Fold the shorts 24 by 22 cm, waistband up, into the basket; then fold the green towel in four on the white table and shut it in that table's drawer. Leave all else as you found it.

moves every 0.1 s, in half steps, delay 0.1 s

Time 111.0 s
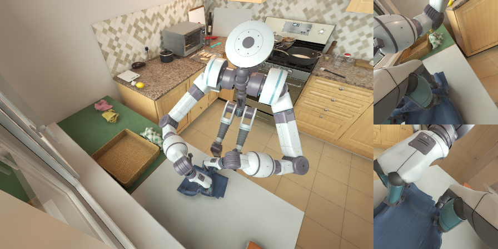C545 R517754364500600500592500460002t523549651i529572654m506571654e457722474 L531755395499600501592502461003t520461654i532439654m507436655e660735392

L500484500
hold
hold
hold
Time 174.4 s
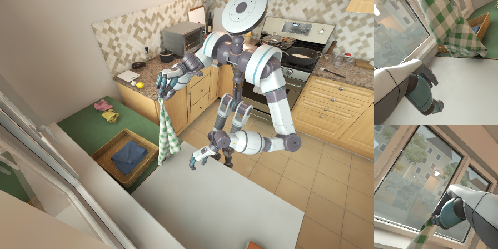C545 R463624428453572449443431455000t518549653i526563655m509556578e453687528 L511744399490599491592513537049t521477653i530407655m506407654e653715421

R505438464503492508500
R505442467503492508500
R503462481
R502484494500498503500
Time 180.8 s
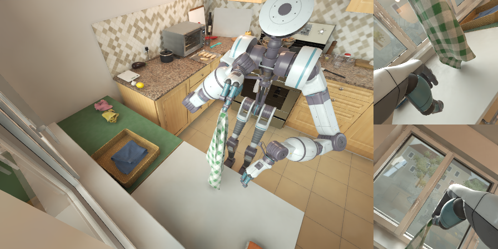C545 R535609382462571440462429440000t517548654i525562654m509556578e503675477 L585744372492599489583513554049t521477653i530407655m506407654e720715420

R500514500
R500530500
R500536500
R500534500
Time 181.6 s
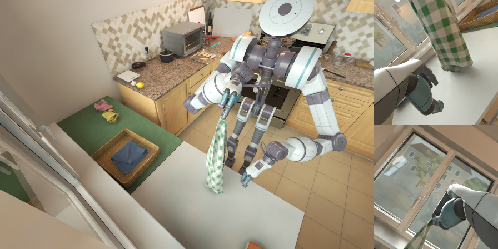C545 R535620382462571440462429440000t517548654i525562654m509556578e504683482 L585744372491599489583513554049t521477653i530407655m506407654e720715420

R500520500e495508514
hold
hold
hold
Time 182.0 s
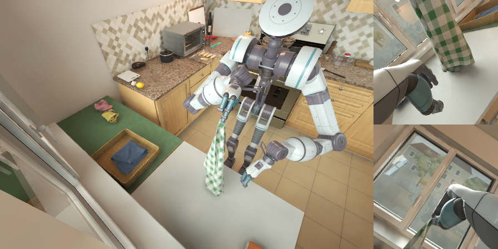C545 R535624383462571440462429440000t517548654i525562654m509556578e504686485 L585744372492599489583513554049t521477653i530407655m506407654e720715420

hold
hold
hold
hold
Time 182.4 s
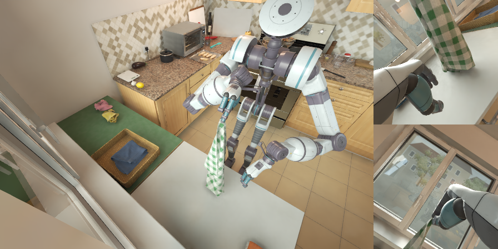C545 R535624382462571440462429440000t517548654i525562654m509556578e504686485 L585744372492599489583513554049t521477653i530407655m506407654e720715420

hold
hold
hold
hold
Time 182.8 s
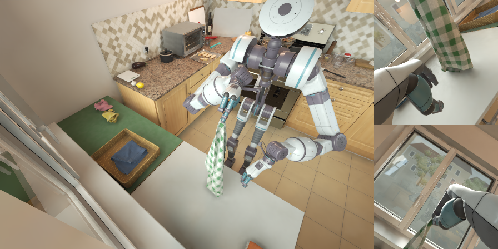C545 R535624382462571440462429440000t517548654i525562654m509556578e504686485 L585744372492599489583513554049t521477653i530407655m506407654e720715420

hold
hold
hold
hold
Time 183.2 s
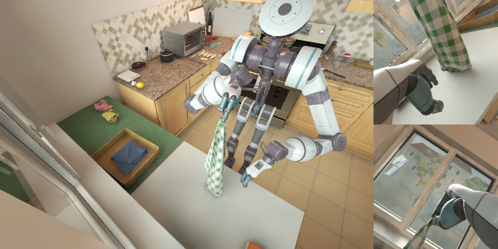C545 R535624382462571440462429440000t517548654i525562654m509556578e504686485 L585744372492599489583513554049t521477653i530407655m506407654e720715420

hold
hold
hold
hold
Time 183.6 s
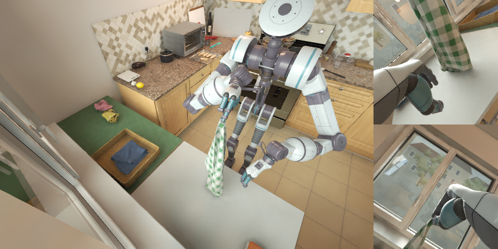C545 R535624382462571440462429440000t517548654i525562654m509556578e504686485 L585744372492599489583513554049t521477653i530407655m506407654e720715420

hold
hold
hold
hold
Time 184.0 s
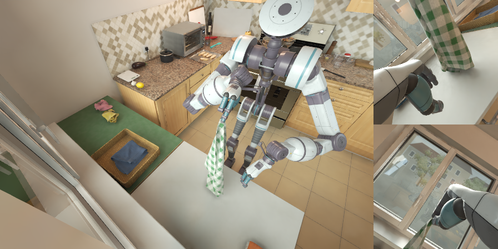C545 R535624382462571440462429440000t517548654i525562654m509556578e504686485 L585744372492599489583513554049t521477653i530407655m506407654e720715420

hold
hold
hold
hold
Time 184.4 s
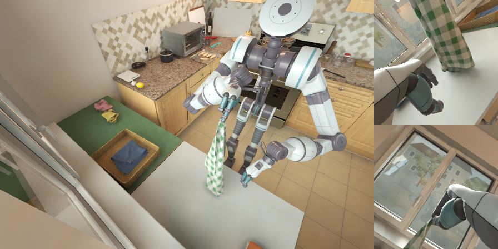C545 R535624382462571440462429440000t517548654i525562654m509556578e504686485 L585744372492599489583513554049t521477653i530407655m506407654e720715420

hold
hold
hold
hold
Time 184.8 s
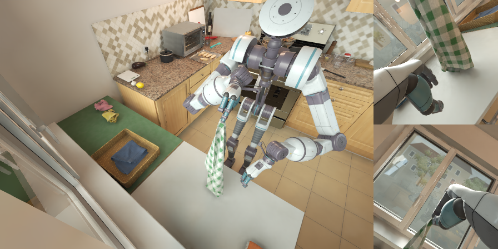C545 R535624382462571440462429440000t517548654i525562654m509556578e504686485 L585744372492599489583513554049t521477653i530407655m506407654e720715420

hold
hold
hold
hold
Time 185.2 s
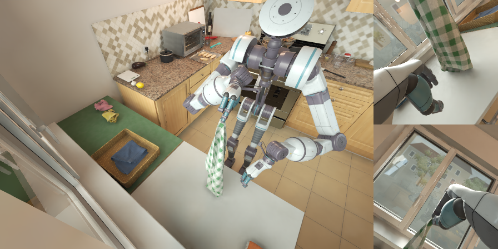C545 R535624382462571440462429440000t517548654i525562654m509556578e504686485 L585744372492599489583513554049t521477653i530407655m506407654e720715420

hold
hold
hold
hold
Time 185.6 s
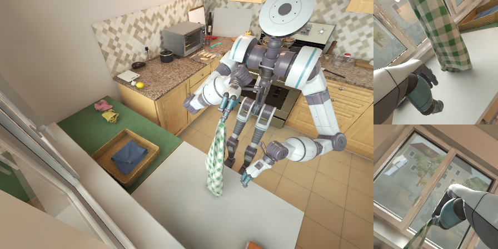C545 R535624382462571440462429440000t517548654i525562654m509556578e504686485 L585744372492599489583513554049t521477653i530407655m506407654e720715420

hold
hold
hold
hold
